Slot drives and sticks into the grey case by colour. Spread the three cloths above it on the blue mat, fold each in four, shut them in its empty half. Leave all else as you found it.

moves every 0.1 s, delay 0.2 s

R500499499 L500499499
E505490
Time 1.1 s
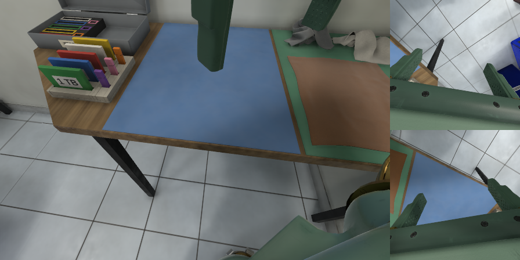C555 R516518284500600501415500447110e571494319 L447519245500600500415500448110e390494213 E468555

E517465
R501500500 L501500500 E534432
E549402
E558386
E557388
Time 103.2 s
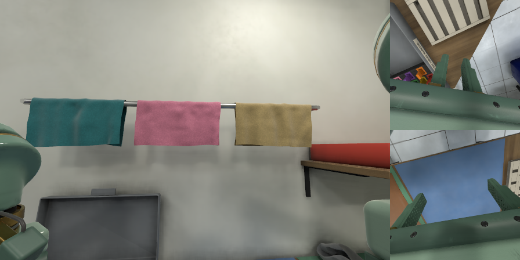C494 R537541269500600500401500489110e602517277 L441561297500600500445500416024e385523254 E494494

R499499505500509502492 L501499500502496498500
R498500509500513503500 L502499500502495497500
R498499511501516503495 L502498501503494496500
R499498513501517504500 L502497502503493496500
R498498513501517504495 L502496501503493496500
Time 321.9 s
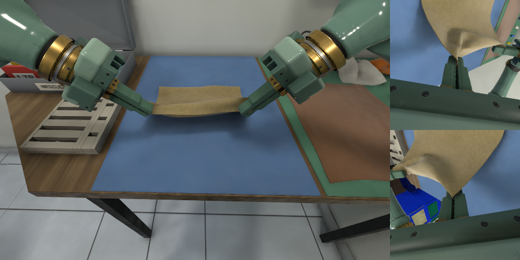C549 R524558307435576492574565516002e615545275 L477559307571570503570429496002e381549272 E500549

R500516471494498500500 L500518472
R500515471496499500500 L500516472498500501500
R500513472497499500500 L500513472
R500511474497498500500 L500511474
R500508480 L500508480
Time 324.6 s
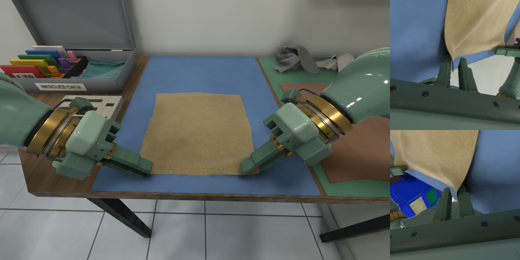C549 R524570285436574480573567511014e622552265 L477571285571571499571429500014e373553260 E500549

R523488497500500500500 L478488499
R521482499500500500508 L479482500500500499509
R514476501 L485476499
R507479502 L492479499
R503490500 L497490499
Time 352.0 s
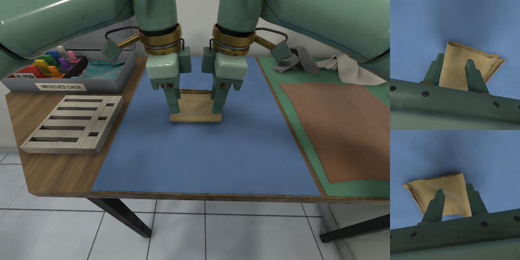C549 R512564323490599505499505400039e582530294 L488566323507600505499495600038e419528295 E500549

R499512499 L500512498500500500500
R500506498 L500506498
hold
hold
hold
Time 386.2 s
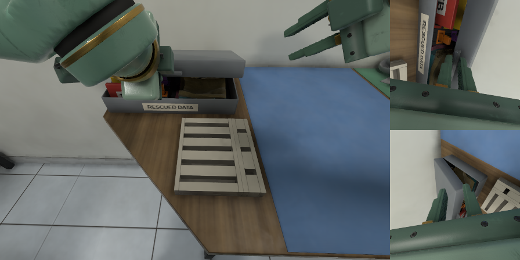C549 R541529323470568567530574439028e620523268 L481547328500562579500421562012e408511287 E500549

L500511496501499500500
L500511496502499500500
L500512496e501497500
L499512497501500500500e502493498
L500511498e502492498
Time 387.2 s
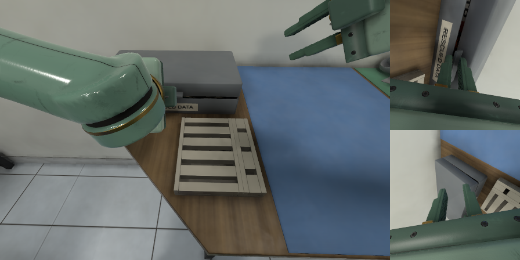C549 R541529323470568567530573439028e620523268 L481559325500559581500419559012e411509287 E500549

hold
hold
hold
L500501499
L500503499
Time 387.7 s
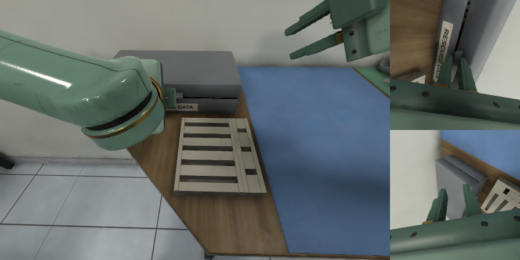C549 R541528323470568567530574439028e620523268 L480559325500559581500419559012e411509287 E500549

L500503499e502496499
L500503499
L500502499
L500504499
L500505500e501497500
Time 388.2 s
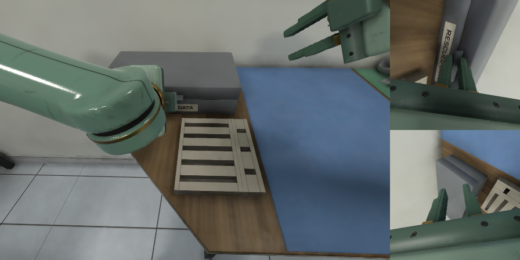C549 R541529323470568567530574439028e620524268 L481561325500558581500419558012e411509288 E500549

L500499500e500498499
Le499501500
hold
hold
hold
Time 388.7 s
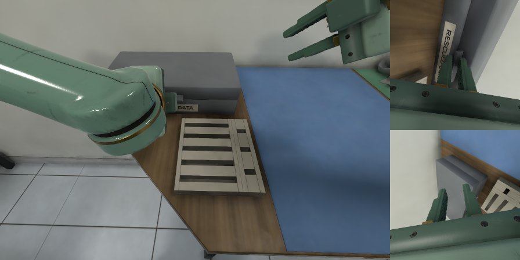C549 R541529323470568567530573439028e620524268 L481561325500558581500419558012e412509288 E500549

hold
R501499498500500500503 L500497493499501500503
R502499496500500500509 L500493487497501500512
R504497494 L498487485494501500500
R505497493500500500516 L496482487492502499512
R506497493 L491479490491503498500
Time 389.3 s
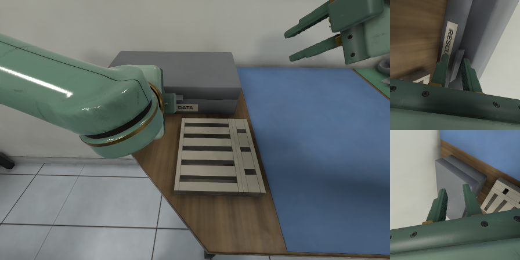C549 R542529322470568567530573439028e621524267 L480559322501561579500421561024e410507286 E500549

R506497492500500500507 L486478493491503498510
R507498492 L483478494492503498500
R507498493500500500505 L483479494493503499507
R507498493 L483480494494504499500
R506498493500500500506 L483482494496505499506
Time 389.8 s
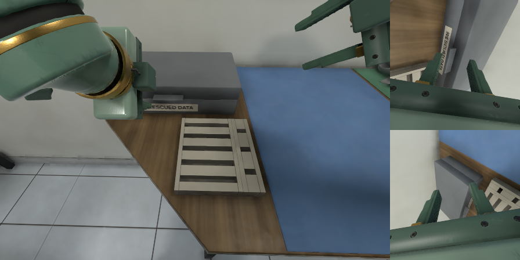C549 R545528318470568567530574439056e624524263 L474548317507573568502431573053e397506278 E500549

R505498494 L481483494497506500500
R505498494500500500505 L480483494497506500507e479500479
R506498494 L480484494497506500500
R506498494500500500506 L479485494497506500506
R505498494 L477486494497506500500
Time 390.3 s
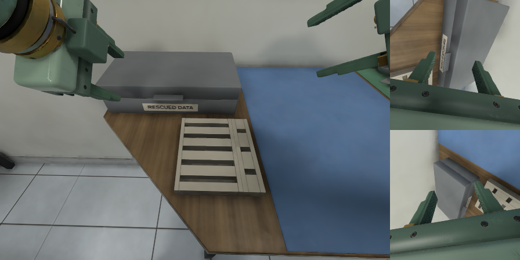C549 R549527315470568567530574439067e626524259 L463539314514578562510437577066e384507268 E500549

R505498494500500500504 L477487495496506500506
R505499495 L478488495497505500500
R505499496500500500503 L480490495498505500500
R503499497 L483493496498504500500
R502499498 L488495498498502500500
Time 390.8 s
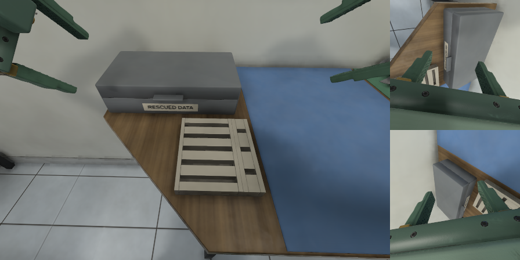C549 R552527312470568567530574439080e628525256 L451532312520581555518442579078e375512258 E500549

L494497499
R501499499 L499499499500500500503
hold
hold
hold
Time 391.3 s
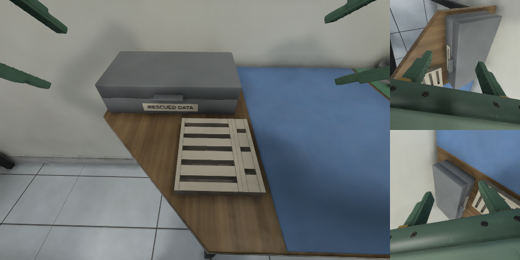C549 R552527312470568567530574439080e629525255 L447530311522582553521443580081e374513255 E500549

hold
hold
hold
hold
hold
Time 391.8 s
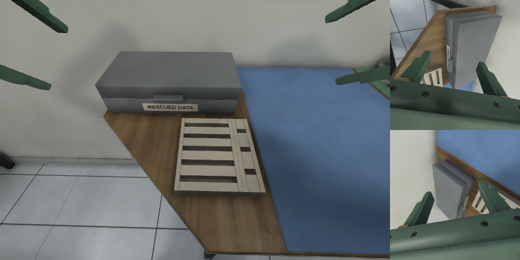C549 R553527312470568567530574439080e629525255 L447530311522582553521443580081e374513255 E500549

hold
hold
hold
hold
hold
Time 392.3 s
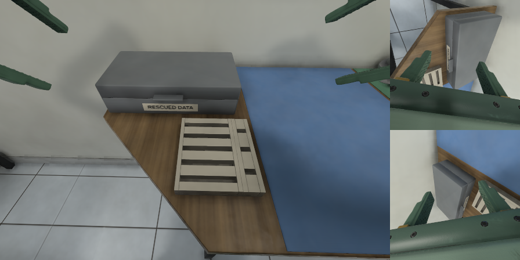C549 R553527312470568567530574439080e629525255 L447530311522582553521443580081e374513255 E500549

done
